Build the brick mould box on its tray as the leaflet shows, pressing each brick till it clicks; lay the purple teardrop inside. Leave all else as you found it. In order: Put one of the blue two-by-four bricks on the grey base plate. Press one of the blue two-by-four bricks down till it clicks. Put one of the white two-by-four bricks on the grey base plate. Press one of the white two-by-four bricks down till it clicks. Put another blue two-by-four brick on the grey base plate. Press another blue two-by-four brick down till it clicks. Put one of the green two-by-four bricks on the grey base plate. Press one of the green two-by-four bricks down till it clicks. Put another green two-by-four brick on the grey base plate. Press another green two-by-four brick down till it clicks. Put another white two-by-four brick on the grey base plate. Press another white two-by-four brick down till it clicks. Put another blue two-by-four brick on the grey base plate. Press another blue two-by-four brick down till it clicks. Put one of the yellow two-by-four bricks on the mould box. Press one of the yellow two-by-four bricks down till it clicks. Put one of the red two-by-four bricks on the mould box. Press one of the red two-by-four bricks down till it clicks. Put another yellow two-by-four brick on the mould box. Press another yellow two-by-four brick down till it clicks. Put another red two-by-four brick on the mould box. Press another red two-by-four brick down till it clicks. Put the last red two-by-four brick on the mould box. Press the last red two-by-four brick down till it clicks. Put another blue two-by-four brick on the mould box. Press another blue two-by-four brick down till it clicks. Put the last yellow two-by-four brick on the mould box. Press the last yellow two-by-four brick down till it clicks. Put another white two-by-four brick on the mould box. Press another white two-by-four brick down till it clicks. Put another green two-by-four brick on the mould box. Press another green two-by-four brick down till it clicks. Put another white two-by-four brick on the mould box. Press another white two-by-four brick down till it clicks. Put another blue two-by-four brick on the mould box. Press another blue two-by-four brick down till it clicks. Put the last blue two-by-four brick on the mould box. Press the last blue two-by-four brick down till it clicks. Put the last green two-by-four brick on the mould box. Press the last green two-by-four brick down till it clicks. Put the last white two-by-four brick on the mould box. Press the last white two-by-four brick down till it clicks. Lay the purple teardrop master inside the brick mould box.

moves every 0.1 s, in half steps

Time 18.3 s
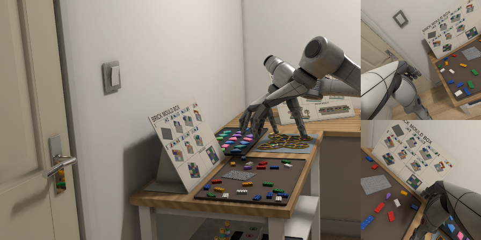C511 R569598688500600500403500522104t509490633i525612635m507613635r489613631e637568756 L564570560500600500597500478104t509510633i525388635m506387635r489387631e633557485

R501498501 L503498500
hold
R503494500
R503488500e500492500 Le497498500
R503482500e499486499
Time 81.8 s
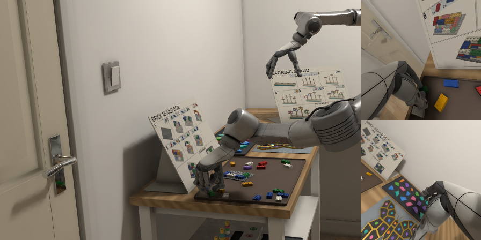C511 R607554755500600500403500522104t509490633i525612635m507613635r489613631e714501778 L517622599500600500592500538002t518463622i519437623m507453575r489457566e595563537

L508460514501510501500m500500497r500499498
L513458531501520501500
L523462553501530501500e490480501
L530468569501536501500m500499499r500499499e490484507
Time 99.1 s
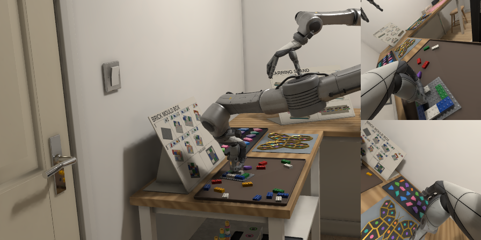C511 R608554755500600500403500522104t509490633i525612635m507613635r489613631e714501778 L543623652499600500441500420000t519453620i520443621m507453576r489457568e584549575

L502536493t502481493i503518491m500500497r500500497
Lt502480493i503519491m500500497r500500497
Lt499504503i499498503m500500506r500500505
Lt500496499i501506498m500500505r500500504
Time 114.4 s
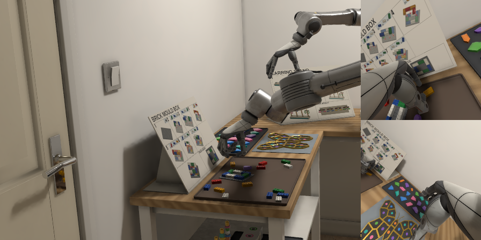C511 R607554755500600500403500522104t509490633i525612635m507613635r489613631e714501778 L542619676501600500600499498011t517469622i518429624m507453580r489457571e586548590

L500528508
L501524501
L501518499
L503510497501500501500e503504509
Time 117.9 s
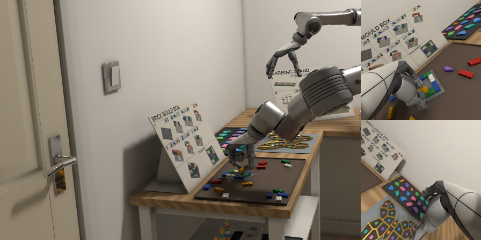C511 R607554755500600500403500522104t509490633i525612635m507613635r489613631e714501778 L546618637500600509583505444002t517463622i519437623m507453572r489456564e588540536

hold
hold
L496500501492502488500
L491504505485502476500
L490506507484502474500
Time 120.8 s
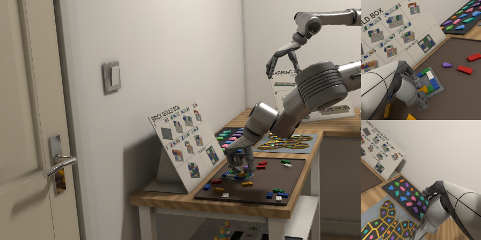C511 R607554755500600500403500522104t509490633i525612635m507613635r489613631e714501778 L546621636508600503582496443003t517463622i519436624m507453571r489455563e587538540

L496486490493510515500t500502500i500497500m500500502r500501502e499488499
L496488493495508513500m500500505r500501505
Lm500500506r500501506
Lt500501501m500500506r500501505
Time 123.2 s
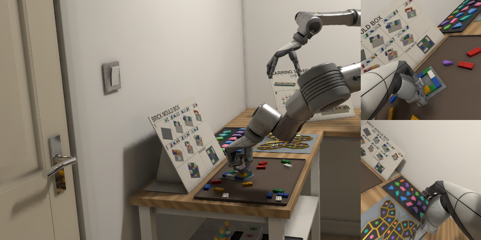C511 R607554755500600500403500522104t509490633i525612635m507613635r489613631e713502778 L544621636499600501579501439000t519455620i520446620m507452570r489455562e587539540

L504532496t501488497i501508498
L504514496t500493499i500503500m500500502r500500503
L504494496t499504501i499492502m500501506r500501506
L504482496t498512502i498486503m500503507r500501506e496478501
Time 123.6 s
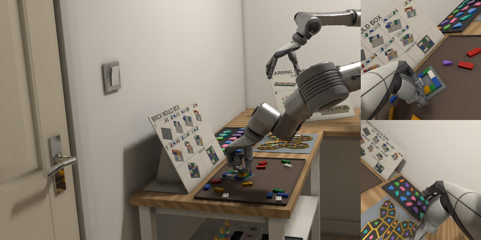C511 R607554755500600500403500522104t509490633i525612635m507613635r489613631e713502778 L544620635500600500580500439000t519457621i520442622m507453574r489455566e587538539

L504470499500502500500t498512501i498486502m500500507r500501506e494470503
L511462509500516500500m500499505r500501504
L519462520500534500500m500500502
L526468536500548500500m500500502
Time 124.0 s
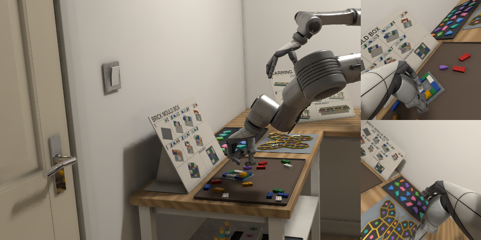C511 R607554755500600500403500522104t509490633i525612635m507613635r489613631e714501778 L547614638500600500569500428010t517468622i518430623m507453579r489457571e586531540

L530476549500556500500m500500501
L535484555500560500500
Re494508503 L538492557501562499500e480432572
L541498558501562499500e481418599
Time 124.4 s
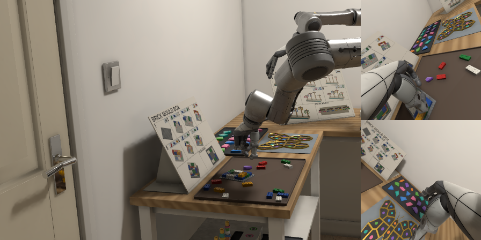C511 R607554755500600500403500522104t509490633i525612635m507613635r489613631e714501778 L554611650500600500532500405011t517468622i518430623m507453580r489457571e582520549

L541506558501560499500e487396640
L540514553501556499500e505372697
L527514546501550501500e526388716
L516510532500540503500e529442663
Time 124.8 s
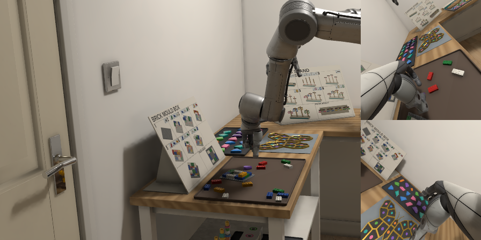C511 R607554755500600500403500522104t509490633i525612635m507613635r489613631e714501778 L560614661500600501494501400011t517468622i518430623m507453580r489457571e583498583

L518516519497532500500e518494594
L513514505499518499500
L507508499
hold
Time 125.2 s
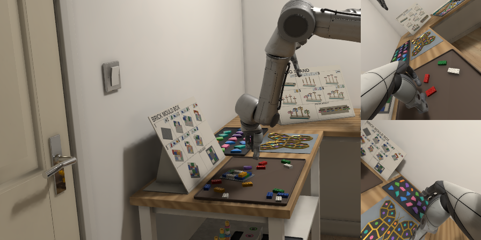C511 R607554754500600500403500522104t509490633i525612635m507613635r489613631e714501778 L562616663500600500483500401011t517468622i518430623m507453580r489457571e585497594

L504500499500500500500
hold
hold
hold
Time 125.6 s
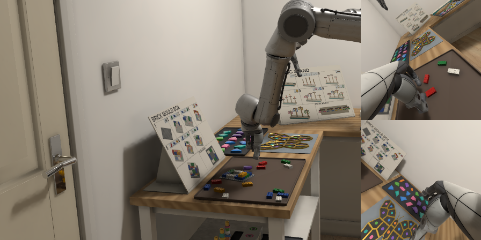C511 R607554755500600500403500522104t509490633i525612635m507613635r489613631e714501778 L562616663500600500483500401011t517468622i518430623m507453580r489457571e585497594

hold
hold
L511510497e495518491
L521520496500502500500e489530480
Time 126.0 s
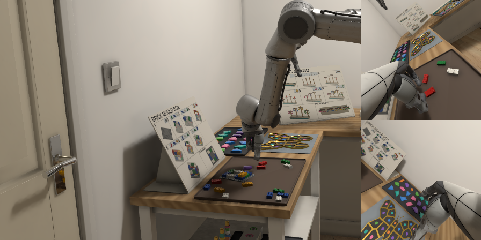C511 R607554755500600500403500522104t509490633i525612635m507613635r489613631e714501778 L563618663500600500483500401011t517468622i518430623m507453580r489457571e585498593

L521528496e488538478
L513528496e492534491
L507526496
L504518499
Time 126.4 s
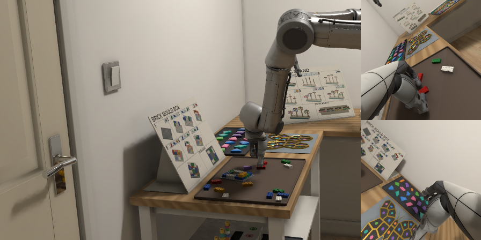C511 R607554755500600500403500522104t509490633i525612635m507613635r489613631e714501778 L565624663500600500482500402011t517468622i518430623m507453580r489457571e583504589

L503510500
L503506497
hold
hold
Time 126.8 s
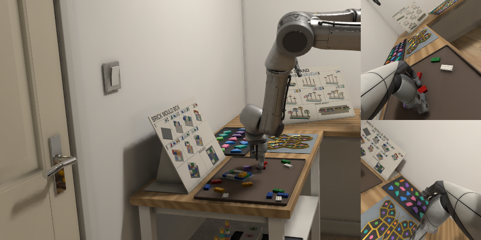C511 R607554755500600500403500522104t509490633i525612635m507613635r489613631e714501778 L566625663500600500482500402011t517468622i518430623m507453580r489457571e582506589

L501498499
hold
Lt500499500i500501500
Lt500496500i500504500
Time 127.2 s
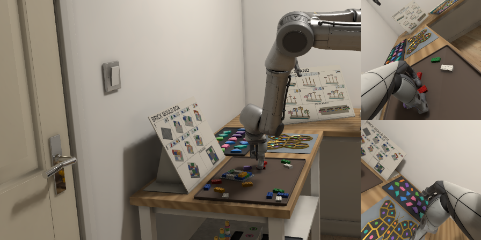C511 R607554755500600500403500522104t509490633i525612635m507613635r489613631e714501778 L566625663500600500482500402010t517468622i518430623m507453580r489457571e583506589

hold
Lt501496500i501505500
Lt501496500i501505500
Lt500498500i500502499m500500499r500500499
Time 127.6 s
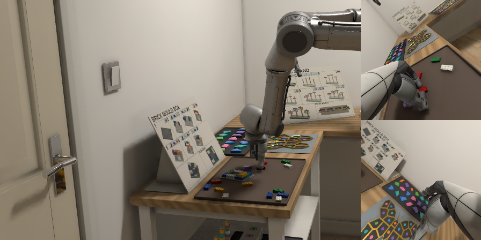C511 R607554755500600500403500522104t509490633i525612635m507613635r489613631e714501778 L566625663500600500482500402003t517463622i519436624m507453580r489457571e583506589

Lt500500501i500501500m500499500r500500501
Lt500498499i500502499r500500499
Lt500497499i500504499m500500497r500500497
L503494497
L503486497t500497499m500500496r500500497
L501476499t500496499m500500497r500500497
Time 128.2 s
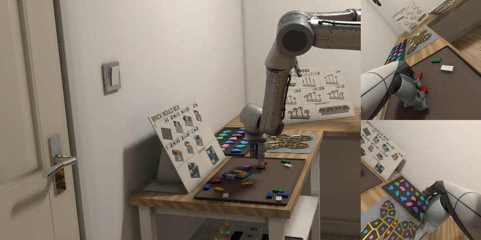C511 R607554755500600500403500522104t509490633i525612635m507613635r489613631e714501778 L566624663500600500482500402002t517463622i519437623m507453577r489457568e583505589

L500468497t500496499m500500497r500500497
L490458487501508499500t500496499m500500497r500499497
L475450474503516497500m500500497e511462517
L456452459503524494500e500492494
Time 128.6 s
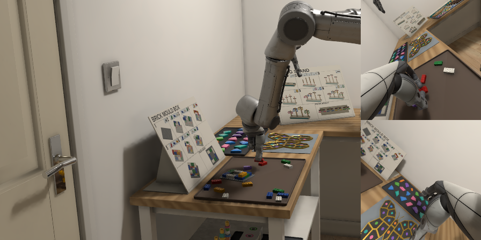C511 R607554755500600500403500522104t509490633i525612635m507613635r489613631e714501778 L563616661501600501477501403002t518462622i519437623m507453573r489456564e584498590

L441466443502528493500e489526469
L431484430502528493500e484552463
L427498426502528493500e484570471
L432512432500528494500e486586486
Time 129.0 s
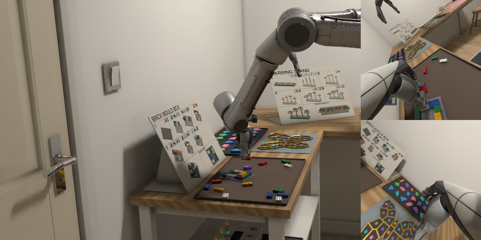C511 R607554755500600500403500522104t509490633i525612635m507613635r489613631e714501778 L549611649505600502458504409002t518462622i519437623m507453572r489456564e582505583

L441522441500526494500e489604497
Re494510503 L456528457499520496500e496604504
L471528470499514496500e500594508
L488518484499508499500e503560509
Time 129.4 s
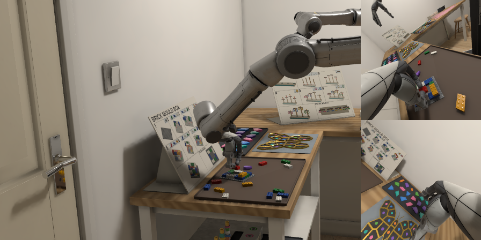C511 R607554755500600500403500522104t509490633i525612635m507613635r489613631e714501778 L539617639509600500445505417002t518462622i519437623m507453572r489456564e580523582

hold
hold
hold
hold
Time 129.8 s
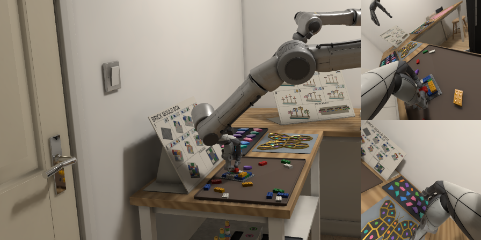C511 R607554755500600500403500522104t509490633i525612635m507613635r489613631e714501778 L539618639509600500444505417002t518462622i519437623m507453572r489456564e581525582

hold
L506500500496500504500
L508502503490500510500e501488504
L510504502488500511500e498490504
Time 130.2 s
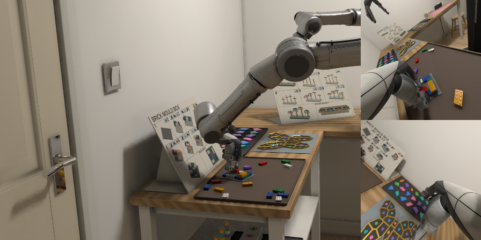C511 R607554755500600500403500522104t509490633i525612635m507613635r489613631e714501778 L539618639505600495444499417002t518462622i519437623m507453572r489456564e581523582

L510508499490500510500e500496503
L510510496e499506501
L509506495e499512496
L507508493e499520493
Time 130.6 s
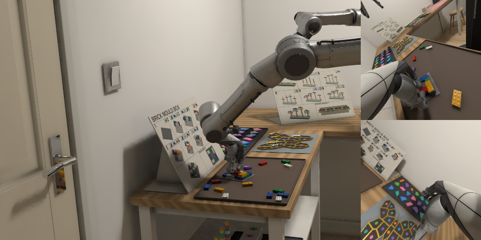C511 R607554755500600500403500522104t509490633i525612635m507613635r489613631e714501778 L541620639501600492444494418002t518462622i519437623m507453572r489456564e580522581

L504506493e500520494
L503504494e499522499
L502502493e499520499
L499500490504502499500e499526493
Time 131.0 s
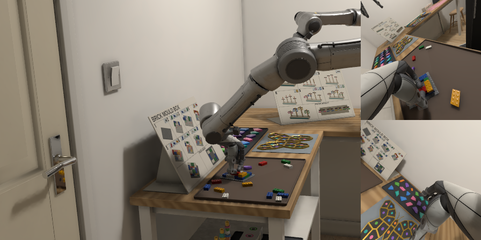C511 R607554755500600500403500522104t509490633i525612635m507613635r489613631e714501778 L541621638502600492444494418002t518462622i519436623m507453572r489456564e580524579

L498500486509500495500
hold
hold
Lt500497499i501504498r500499499
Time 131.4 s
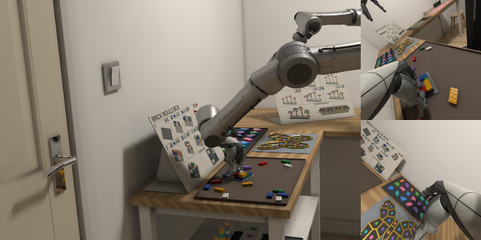C511 R607554755500600500403500522104t509490633i525612635m507613635r489613631e714501778 L540621637504600496444499417002t518462622i519436623m507453572r489456564e580527577

hold
hold
hold
Lt500499500i500502500
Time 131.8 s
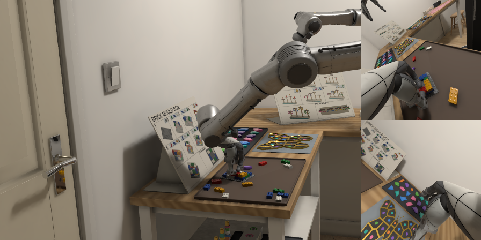C511 R607554755500600500403500522104t509490633i525612635m507613635r489613631e714501778 L540621637504600496444499417002t518462622i519436623m507453572r489455563e580527577

L503498497t500499500i500500501e500516500
Lt500501500i500499500e501516499
L501496499501502501500
L499490501504506504500t500502500i500498500e500516497
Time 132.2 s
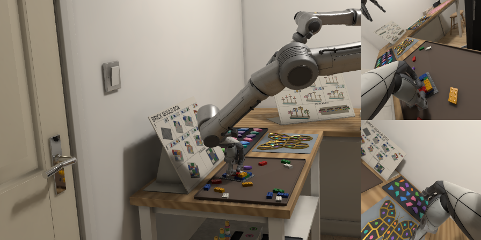C511 R607554755500600500403500522104t509490633i525612635m507613635r489613631e714501778 L540621637503600496443499418003t517463622i519436623m507453572r489455563e580527576

L496484507510508507500t500503500i500498500m500500501r500500501e500518489
Lm500500504r500501504e503514489
Li500498500m500500506r500501505
L503498497501500501500i499499500m500500506r500501505
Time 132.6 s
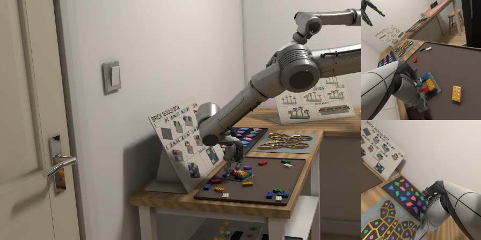C511 R607554755500600500403500522104t509490633i525612635m507613635r489613631e714501778 L539619638500600500440500420007t517466622i519433623m507453577r489456567e580529573

Lr500501504
hold
Lm499500501
Lr500500501
Lm500500501
L504498499m500500501
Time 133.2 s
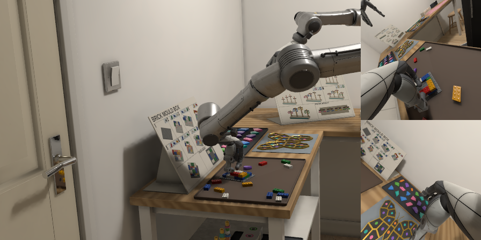C511 R607554755500600500403500522104t509490633i525612635m507613635r489613631e714501778 L539619638500600500440500420007t517466622i518433623m507453580r489456571e580529573

hold
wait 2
Lt500497500i500503500
Lt501495500i501504500
Li501504500
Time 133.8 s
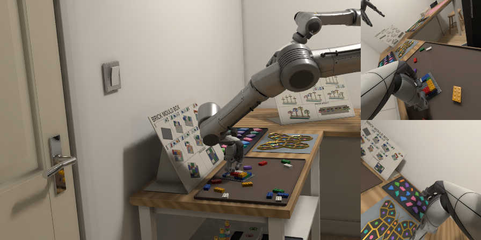C511 R607554755500600500403500522104t509490633i525612635m507613635r489613631e714501778 L539619639500600500440500420002t518462622i519435623m507453580r489456571e580528573

Lt501495500i501505500
Lt501495500i500504500
Lt501495500i500505500
Lt501495500i500505500
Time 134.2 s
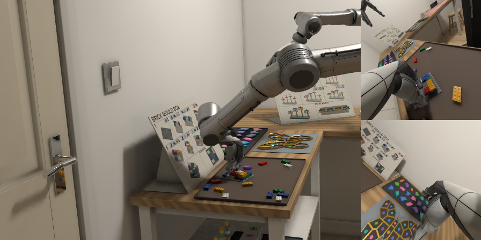C511 R607554755500600500403500522104t509490633i525612635m507613635r489613631e714501778 L539619639500600500440500420000t518457622i519440624m507453580r489456571e580528573

Li500505500
L503504497t500498499i500502499
L503514497t501490496i502510495m500500498r500500498
L503522497t501495498i501505497m500500496r500500497
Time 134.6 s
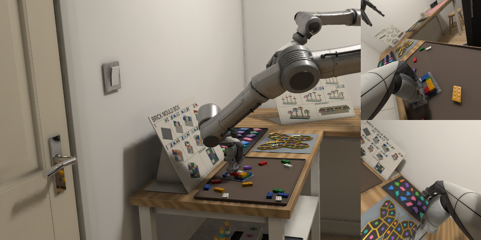C511 R607554755500600500403500522104t509490633i525612635m507613635r489613631e714501778 L539620639500600500440500420000t519455622i520443622m507453579r489456570e580529573

L502526496t500497500i500503500r500500497
L502532496t500495499i500504499m500500497r500500497
L500536494i501505499r500499498
L500540494t501493499
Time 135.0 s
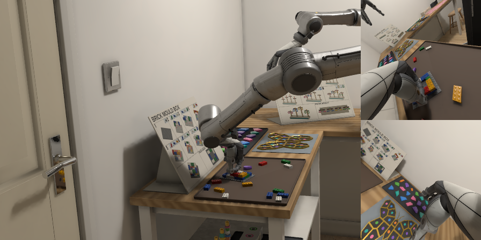C511 R608554755500600500403500522104t509490633i525612635m507613635r489613631e714501778 L539621639500600501441500420000t519455620i520444621m507453575r489456567e581532574

Li501506499
Lt501492499m500500499
Lt501491499i501507499
Lt501491499i501508499r500500499
L503524494t500493500i500506500
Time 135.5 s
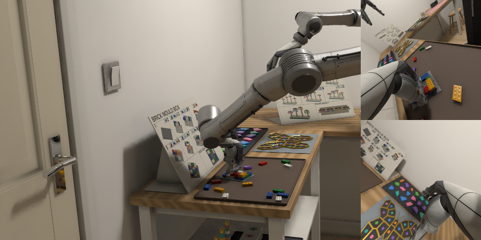C511 R608554755500600500403500522104t509490633i525612635m507613635r489613631e713502778 L539621639500600501441500420000t519454620i521444620m507453574r489455566e581532575

L503504494t499501502i499498502m500500502r500501502
L503488494t498511502i498489503m500501504r500501505
L503476494t498514502i498486503r500501505
L503468494500490500500t498512501m500500502
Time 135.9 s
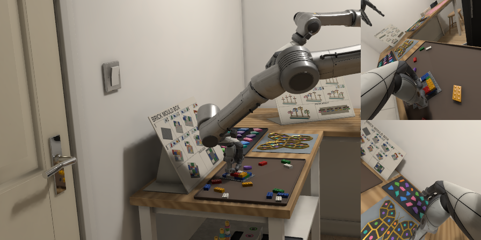C511 R606554755500600500403501522104t509490633i525612635m507613635r489613631e714501778 L539620639500600500440500420000t518460622i519438623m507454577r489457569e580529573

L503470492500474500500m500499502
L500478486500456500500t500502500
L496482482501444501500
L493484479503438500500
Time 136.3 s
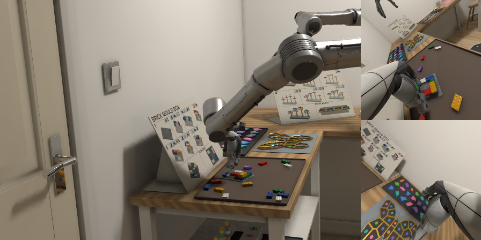C511 R607554755500600500403500522104t509490633i525612635m507613635r489613631e714501778 L539615637500600499465499406011t517469622i518430624m507453580r489457571e580521563

L493484476503434500500m500500501
L492486474500434500500
L492488474500436500500
L492492474501436501500
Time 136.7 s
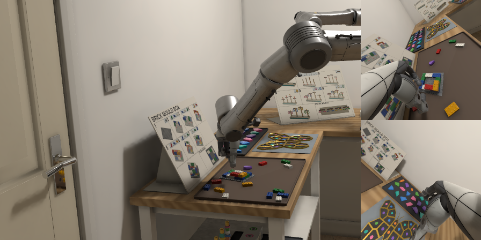C511 R607554755500600500403500522104t509490633i525612635m507613635r489613631e714501778 L537612632500600500511500401011t517469622i518430624m507453580r489457571e582513552

L492492474501436501500
L492496472500436500500
L491496473499436501500
L491496473499436501500
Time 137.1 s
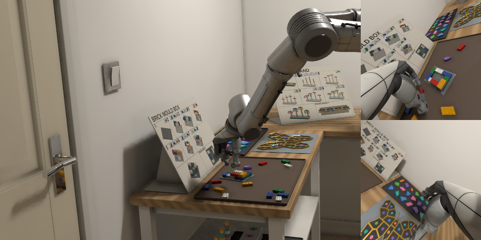C511 R607554755500600500403500522104t509490633i525612635m507613635r489613631e714501778 L534611627500600500555500416011t517469622i518430624m507453580r489457571e584505549

L491498473499436501500
L491498473499436501500
L491500476499436501500e498488521
L489500474499436501500e497508506
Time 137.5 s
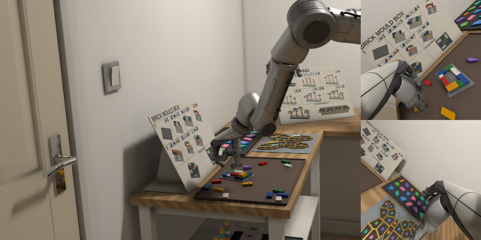C511 R607554755500600500403500522104t509490633i525612635m507613635r489613631e714501778 L532611622500600501586500449011t517469622i518430624m507453580r489457571e584499552

L492504472499436501500e496524496
L491502473499436501500e495540489
L492504474499434501500e493540498
L492506474497434500500
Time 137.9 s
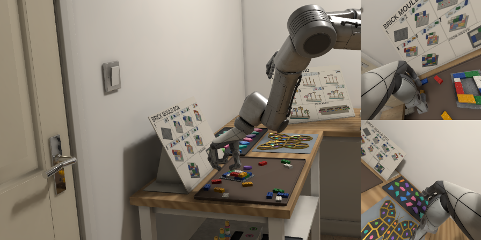C511 R607554755500600500403500522104t509490633i525612635m507613635r489613631e714501778 L530611616500600500600500494011t517469622i518430624m507453580r489457571e584505550

L492508477500436500500
L492508477500436500500
L492510477499436501500e489516549
L491510479497436500500
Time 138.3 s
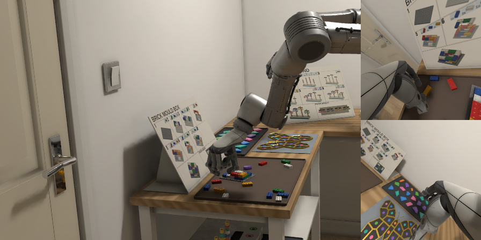C511 R607554755500600500403500522104t509490633i525612635m507613635r489613631e714501778 L528613611500600501592500540011t517469622i518430624m507453580r489457571e582508556

L492512483499440499500
L495512486500448500500
L496510490499460501500
L499508493499474501500
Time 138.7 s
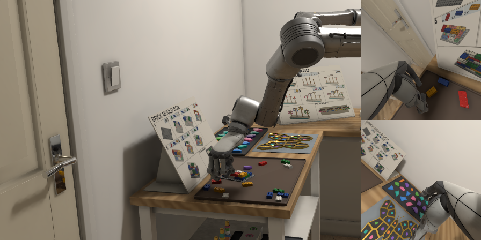C511 R607554755500600500403500522104t509490633i525612635m507613635r489613631e714501778 L527616608500600500571500571011t517469622i518430624m507453580r489457571e581512563

L500502497500488500500
hold
hold
hold
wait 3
